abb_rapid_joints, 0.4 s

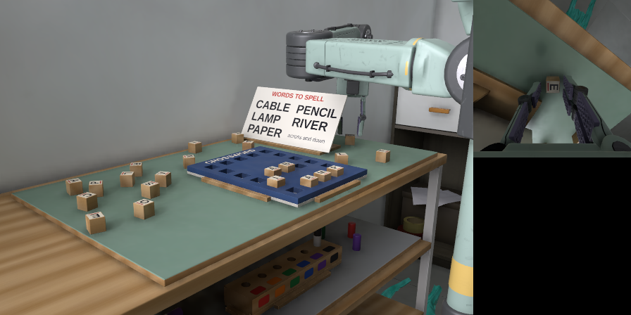R joints -24 91 86 79 -91 -94 158, 804 -161 58, 0 0 -100, -54 -84 0, 40. Torso joints 611. Base. Camera -298 618 335, 90 -36 -27, -37 -93 -1
MoveAbsJ [-23.8,91.3,86.4,78.9,-90.5,-93.9,157.7], vmax, fine, tool0;
g_MoveTo 40.1;
Set_torso [611.1];
Set_base [0.0,0.0,0.0];

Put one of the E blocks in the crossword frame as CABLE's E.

MoveAbsJ [-23.9,90.2,87.0,79.1,-89.6,-93.1,157.6], vmax, fine, tool0;
g_MoveTo 16.1;
Set_base [-0.1,0.0,0.0];
